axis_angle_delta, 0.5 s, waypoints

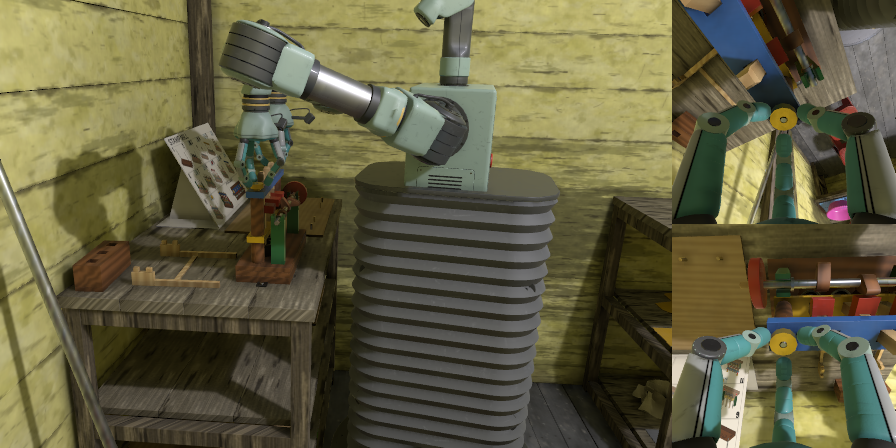R 471 -75 994, 0 0 -100, 36 93 0, 32, tips 0 -24 146, 21 12 147, -21 12 147. L 429 157 995, 0 0 -100, -98 -18 -1, 33, tips 0 24 146, 22 -12 146, -21 -12 146. Base. Camera -33 1277 1253, 23 -93 -29, -97 -25 3

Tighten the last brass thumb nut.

right position: 0.0 -0.1 0.3; rotation: 0.00 0.00 1.00 67.0; gripper: 3.4; thumb: 0.0 -0.1 0.0; index: 0.1 0.1 0.0; middle: 0.0 0.0 0.0
left position: 0.0 0.0 0.3; rotation: 0.00 -0.01 1.00 72.6; gripper: 3.3; thumb: 0.0 0.0 0.0; index: 0.0 0.0 0.0; middle: 0.0 0.0 0.0
base: 0.0 0.0 0.0
